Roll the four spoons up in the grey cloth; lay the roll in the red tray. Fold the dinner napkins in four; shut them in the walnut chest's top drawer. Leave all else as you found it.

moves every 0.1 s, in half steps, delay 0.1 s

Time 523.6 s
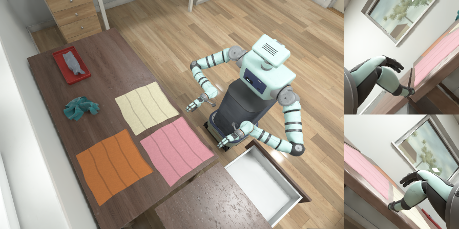C561 R540781419442571460442429460062t513503605i518577605m503577606e556774517 L586780357442571460558571540055t513494604i518427605m504427605e691760347

R499528496 L492526500
R499526496e501502496 L490524500
R495522495 L489522498
R490520494 L488520494
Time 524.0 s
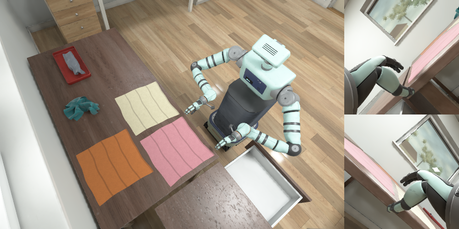C561 R540787418442571460442429460066t513500605i518579605m503579605e557776517 L584787356442571460558571540056t513495604i518426605m504426605e689764349

R488516493 L488516493e484506504
R488512491 L486512493e484502502
R486512491 L486512491e484504504
R484512491 L488510491e486506503
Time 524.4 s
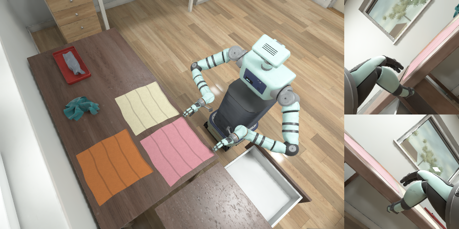C561 R537792416442571460442429460066t513500605i518579605m503579605e557776516 L581791354442571460558571540056t513495604i518426605m504426605e687765349

R486510491 L488510493e486508503
R488510491 L488510493e486508503
R490510492 L490508494e487506505
R493508496 L493508496e489506505
